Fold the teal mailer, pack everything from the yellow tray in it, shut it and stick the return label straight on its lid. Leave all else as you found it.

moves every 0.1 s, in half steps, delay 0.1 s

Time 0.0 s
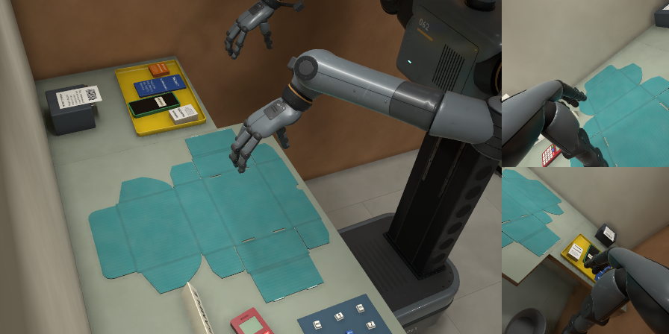C545 R510706574501600500409501459096t517487622i529606624m506607625r482607621e594601613 L514691449500600501591500541096t517513622i529394623m506393625r482393621e611637410

hold
R500496500 L500496500
R500484500e500484500 L500484500e500484500
R500468500e500468502 L500468500e500466500
R502456500e500456498 L502454500e500456500
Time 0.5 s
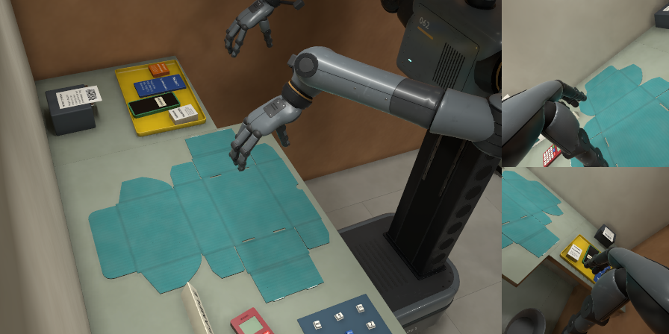C545 R509703574501600500409501459096t517487622i529606624m506607625r482607621e594599613 L514688449500600501591500541096t517513622i529394623m506393625r482393621e611636410

R502446500e506452493 L502446500e500456500
R500450500e505454495 L500452500e500458500
R500460500e500460500 L500460498e500460500
R500462498e500460500 L500460500e500460500
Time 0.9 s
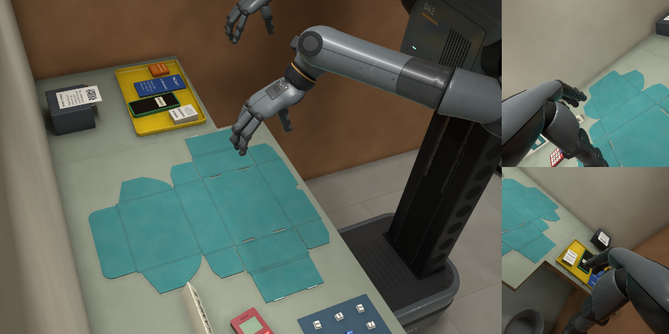C545 R510692574501600500409501459096t517487622i529606623m506607625r482607621e595589612 L514678449500600501591500541096t517513622i529394623m506393625r482393621e611626410

R500460500e500460500 L500460500e500460500
R500462500e500460502 L500462500e500460500
R500460500e500460502 L502460500e500460500
R502460500e500460502 L502460500e500460500
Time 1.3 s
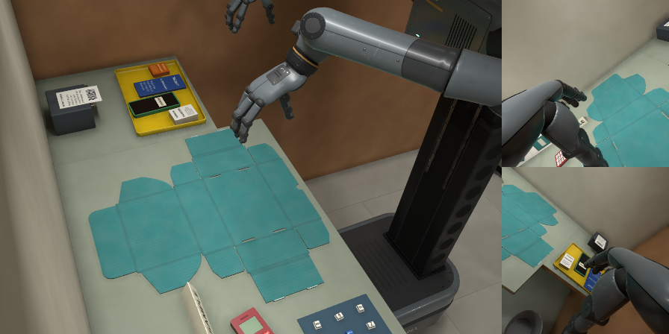C545 R510684573501600500409501459096t517487622i529606623m506607625r482607621e595580612 L514669449500600501591500541096t517513622i529394623m506393625r482393621e611617410

R500468502e494466509 L500470500e500462500
R500484500e492480508 L500486500e498476500
R500498500
hold
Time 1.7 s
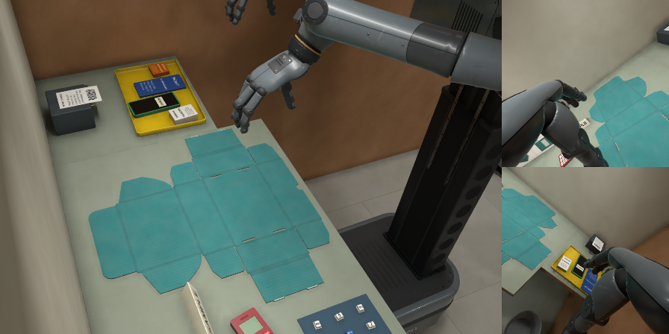C545 R510679574501600500409501459096t517487622i529606623m506607625r482607621e594573613 L514664449500600501591500541096t517513622i529394623m506393625r482393621e611610410

hold
hold
hold
B505500500
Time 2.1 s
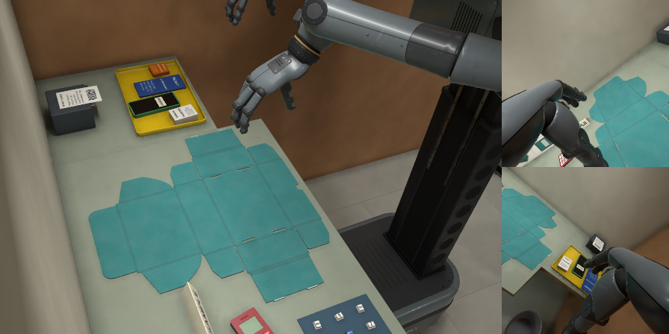C545 R510679573501600500409501459096t517487622i529606623m506607625r482607621e593574614 L514664449500600501591500541096t517513622i529394623m506393625r482393621e611610410

B516500500
B530500500
B543500500
L485508492 B552500500
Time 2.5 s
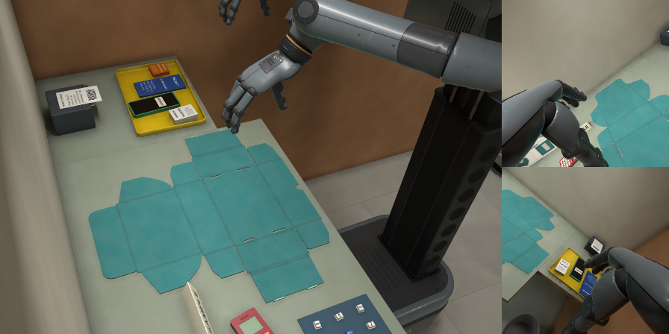C545 R503678571500600500409500459096t517487622i529606623m506607625r482607621e587574611 L508663446499600501591501541096t517513622i529394623m506393625r482393621e605610407

B556500500
B556500500
B551500500
B543500500
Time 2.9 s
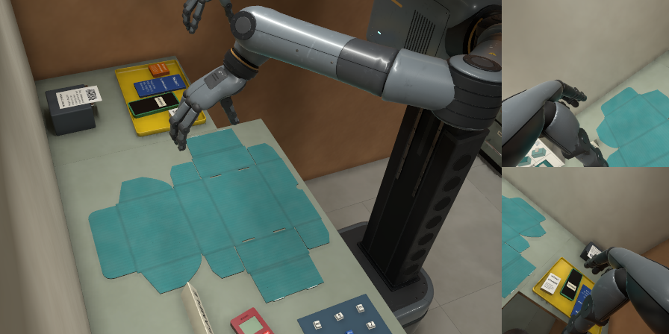C545 R479679559501600501409501459096t517487622i529606623m506607625r482607621e566574601 L483664435500600501591500541096t517513622i529394623m506393625r482393621e584610397

B531500500
B517500500
hold
hold
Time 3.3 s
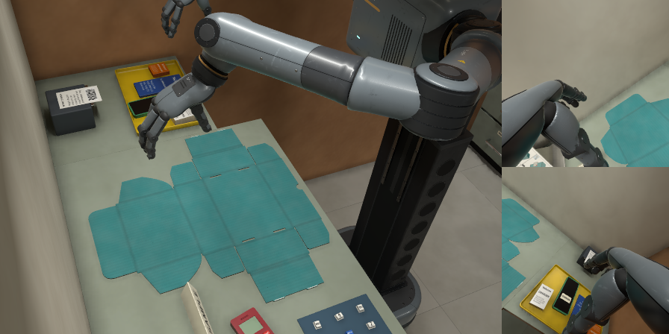C545 R468679555502600501409502459096t517487622i529606623m506607625r482607621e553574595 L472664430500600501591499541096t517513622i529394623m506393625r482393621e571610392

hold
hold
hold
hold
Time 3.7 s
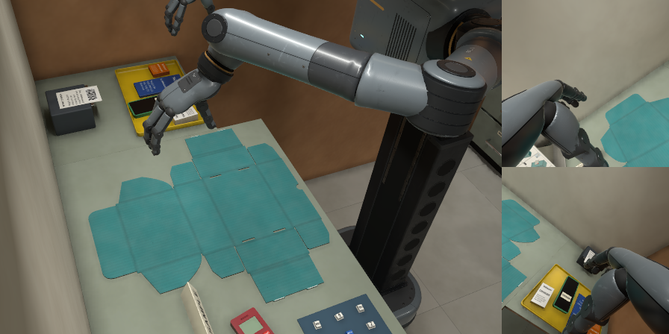C545 R470678556501600500409501459096t517487622i529606623m506607625r482607621e553574595 L474663431500600501591500541096t517513622i529394623m506393625r482393621e571610392

hold
hold
hold
L501500502
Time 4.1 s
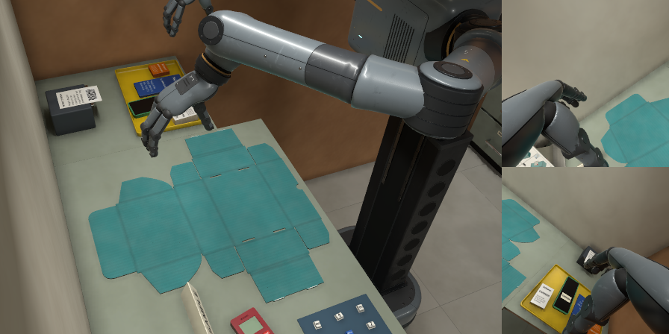C545 R469679555501600500409501459096t517487622i529606623m506607625r482607621e553574595 L474664431500600501591500541096t517513622i529394623m506393625r482393621e571610392

L499504506504498501500
L498508516512496501500
L496510530522494502500
L499512545530492504500
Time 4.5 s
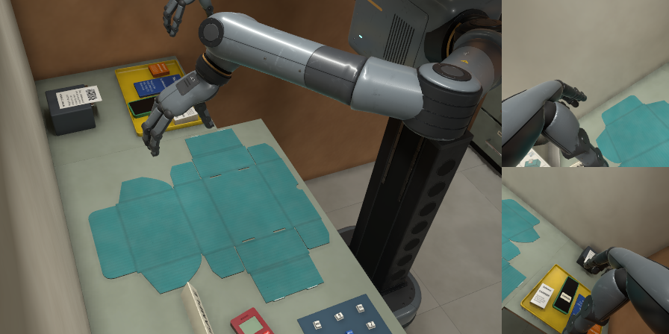C545 R469679555501600500409501459096t517487622i529606623m506607625r482607621e553574595 L473665433499600507590498543096t517513622i529394623m506393625r482393621e571611391

L500516556538490504500
L500514566547486502500
L498512574556480500500
L496504580565476498500
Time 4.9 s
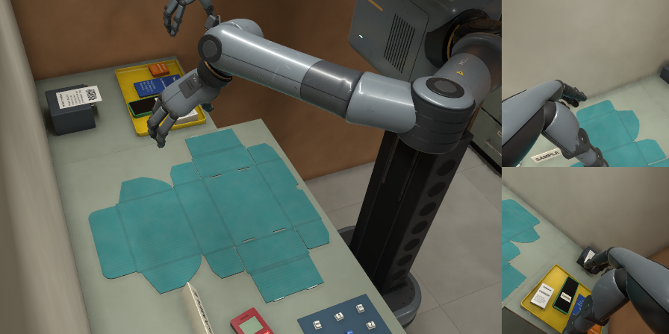C545 R469679555501600500409501459096t517487622i529606623m506607625r482607621e553574595 L473667448495593537586485549096t517513622i529394623m506393625r482393621e570616391

L498496582574472494500
L498486580583466490500
L495474575590460486500
L490462563596456479500
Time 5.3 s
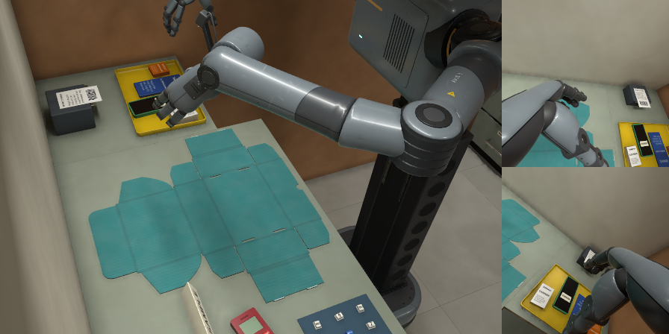C545 R469679555501600500409501459096t517487622i529606623m506607625r482607621e553574595 L472664467485558580572451549096t517513622i529394623m506393625r482393621e570627390

L486454546604454473500e514578502
L481452526607452468500e517586506
L477458509608450464500e520584509
L477472500604452463500e521582516
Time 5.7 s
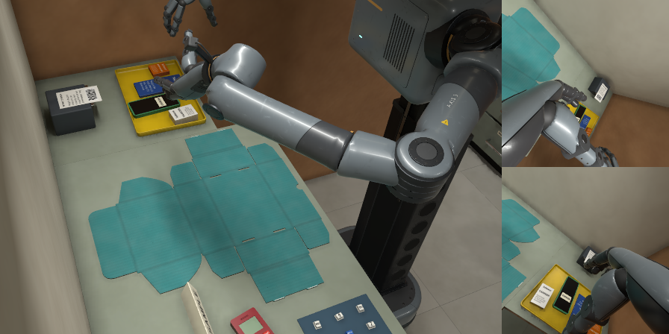C545 R469679555501600500409501459096t517487622i529606623m506607625r482607621e553574595 L467652477458494590543411514096t517513622i529394623m506393625r482393621e572643391

L479488501602456464500e519584523
L482500506604458465500e518588534
L491506512609462468500e522594545
L503502511612464475500e526592550
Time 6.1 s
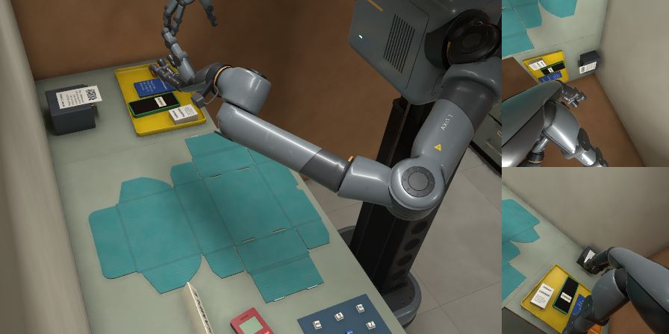C545 R469679555501600500409501459096t517487622i529606623m506607625r482607621e553574595 L461647475425453547523415452096t517513622i529394623m506393625r482393621e576661396

L513500499610464481500
L520500485607466484500e533578556
L528510470607466484500e539572557
L533518459609464485500e542568562
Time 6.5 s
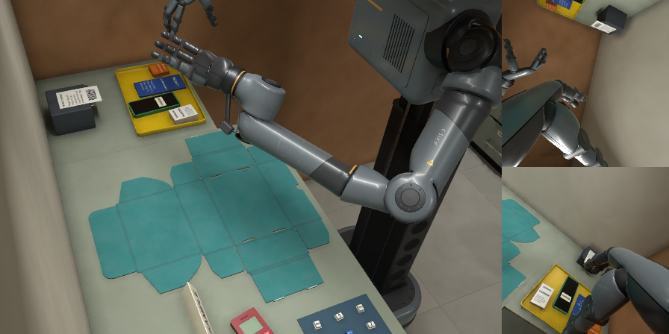C545 R469679555501600500409501459096t517487622i529606623m506607625r482607621e553574595 L463648471413453483533472410096t517513622i529394623m506393625r482393621e582679407

L540530450609462486500e543562565
L547542446604460487500e543554567
L555554446602456489500e545548567
L563562448599454490500e542540569
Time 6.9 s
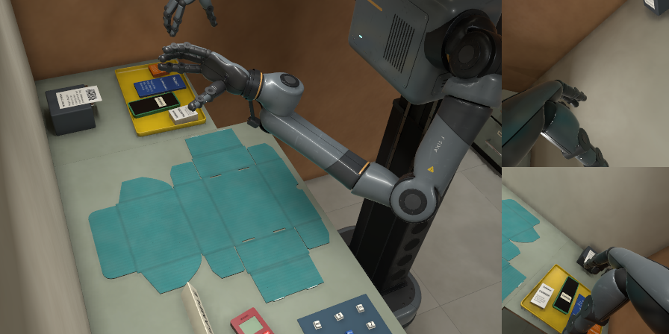C545 R469679555501600500409501459096t517487622i529606623m506607625r482607621e553574595 L472658457423497436558537428096t517513622i529394623m506393625r482393621e591692420

L568566451595452493500e542534569
L574570459588450494500e540528568
L581572467583448492500e538522568
L585570476574448492500e537518565
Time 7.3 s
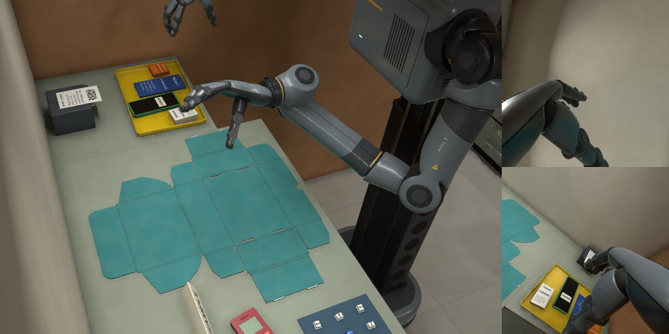C545 R469679555501600500409501459096t517487622i529606623m506607625r482607621e553574595 L489675447449551430576564491096t517513622i529394623m506393625r482393621e601700434

L586566485568448493500e534514562
L584560493560448493500e528508559
L583554498554450491500e525504556
L580546504548452491500e522502551
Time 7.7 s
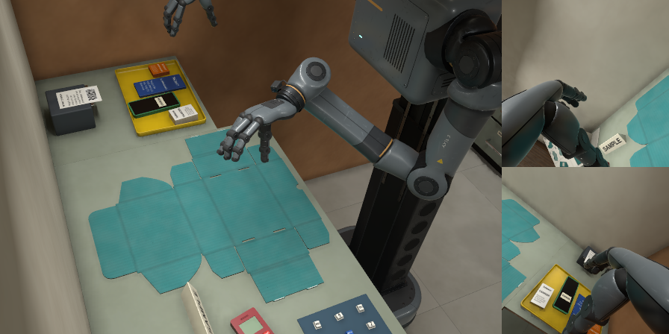C545 R469679555501600500409501459096t517487622i529606623m506607625r482607621e553574595 L508691444476584451570550550096t517513622i529394623m506393625r482393621e609703447

L572540508540456490500e517500546
L565532511534460490500e514498541
L559524511527464490500e512496534
L551518511523470491500e509496529
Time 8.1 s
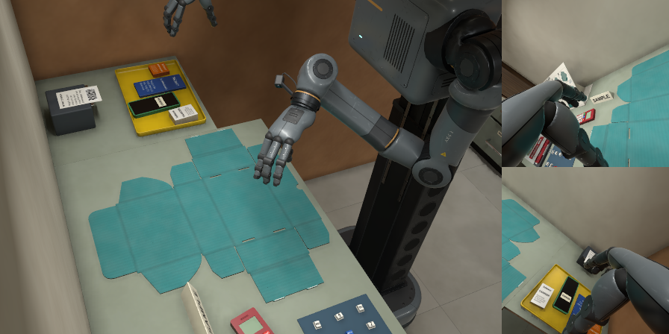C545 R469679555501600500409501459096t517487622i529606623m506607625r482607621e553574595 L525700447494596473551526582096t517513622i529394623m506393625r482393621e614703457

L541514510518476492500e509498523
L529510509512482495500e504498517
L519506505507488496500e503498511
L510502502
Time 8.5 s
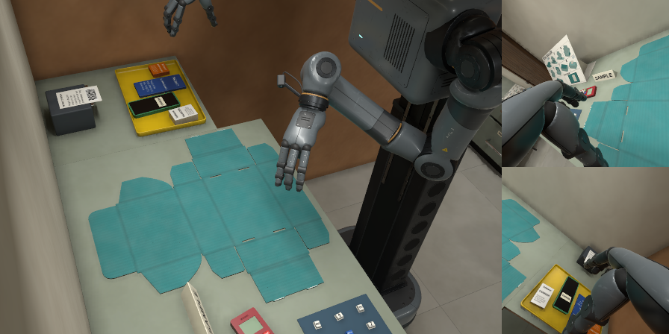C545 R469679555501600500409501459096t517487622i529606623m506607625r482607621e553574595 L533703450502599485537514592096t517513622i529394623m506393625r482393621e617702462

L504500501
hold
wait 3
R497502497500498502500
R489504493499496504500
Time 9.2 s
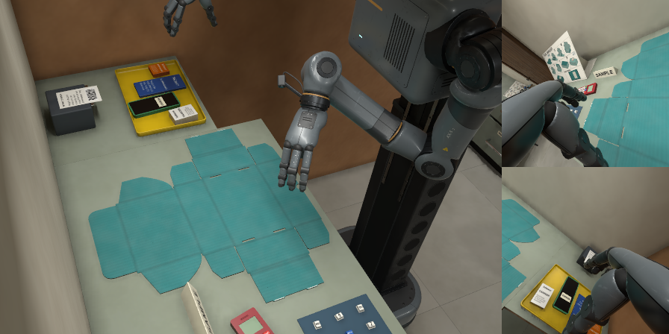C545 R469679555501600500409501459096t517487622i529606623m506607625r482607621e553574595 L534703450503599486536512592096t517513622i529394623m506393625r482393621e617702463

R484506490499494506500
R479508486500492508500
R475512483499492510500
R472516480499490510500e478546538
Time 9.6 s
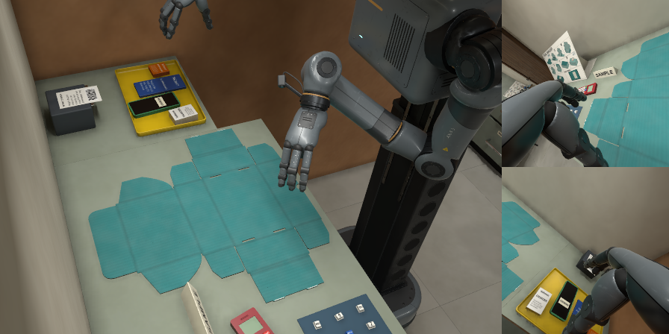C545 R466680553497600500411497455096t517487622i529606623m506607625r482607621e550578599 L534703450503599486536512592096t517513622i529394623m506393625r482393621e617702463

R471520476501488511500e473558541
R472528470503488511500e467566541
R472532466504488509500e463574538
R474536463504486507500e461582533
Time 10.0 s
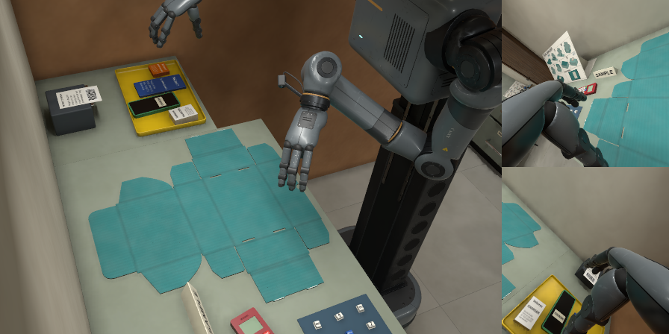C545 R460685548489599500416491447096t517487622i529606623m506607625r482607621e544589607 L534703450503599486536512592096t517513622i529394623m506393625r482393621e617702463

R483542454507482504500e458590526
R489548446508480502500
R497552439508478500500
R507552432509474496500
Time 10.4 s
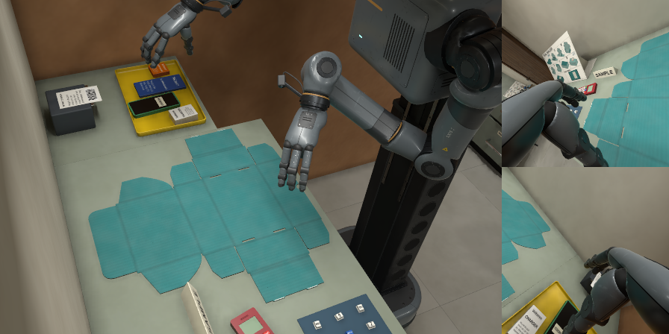C545 R456694538486599503423491437096t517487622i529606623m506607625r482607621e535609613 L534704450503599486536512592096t517513622i529394623m506393625r482393621e617702463

R520552422510468492500e455598489
R530550415510464492500e458598479
R540546409508460492500e462602470
R551542406507456489500e466596462
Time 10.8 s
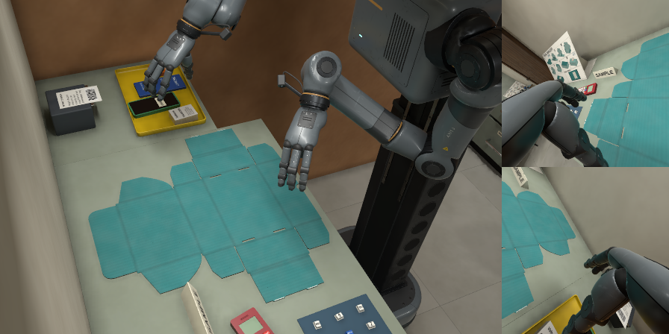C545 R459706522490599507440500420096t517487622i529606623m506607625r482607621e525631611 L534703450503599486536513592096t517513622i529394623m506393625r482393621e617702463

R557532405505452489500e468584455
R561524406501450490500e473576452
R564516411498452491500e478570449
R564510417498454493500e482562450
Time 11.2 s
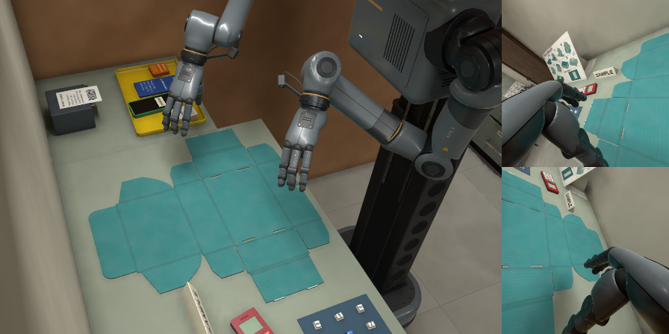C545 R472714501496600508472507404096t517487622i529606623m506607625r482607621e518650601 L534703450503599486536513592096t517513622i529394623m506393625r482393621e617702463

R562502425496456493500e486552451
R558498434495460495500e489544454
R551496447495464497500e491534461
R541496459495472497500e496528468
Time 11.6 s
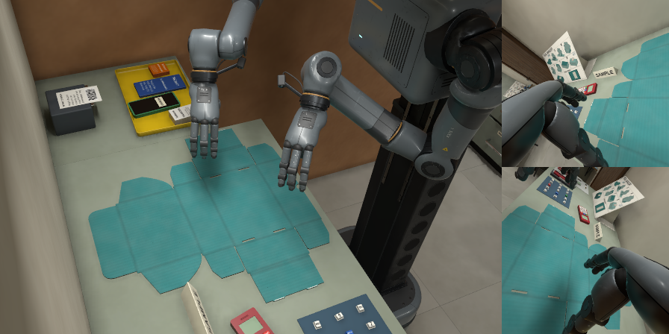C545 R486715484498600505505505400096t517487622i529606623m506607625r482607621e515662590 L534703450503599486536513592096t517513622i529394623m506393625r482393621e617702463

R531494469495480497500e498520477
R519496480496488499500e498512485
R508498492498494500500
hold
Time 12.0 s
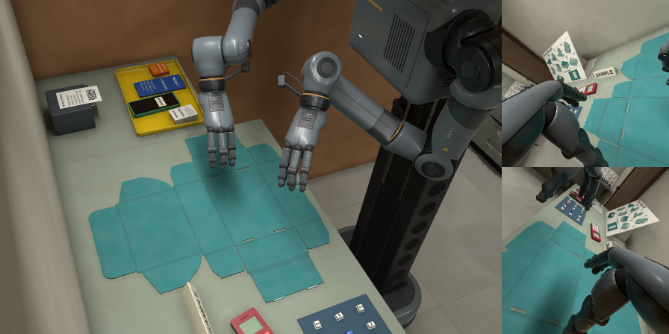C545 R493714477499600501521501402096t517487622i529606623m506607625r482607621e514666585 L534704450503599486536512592096t517513622i529394623m506393625r482393621e617702463

hold
hold
Lm500502500
Lm500519499r501511501
Lm500544486r504542495
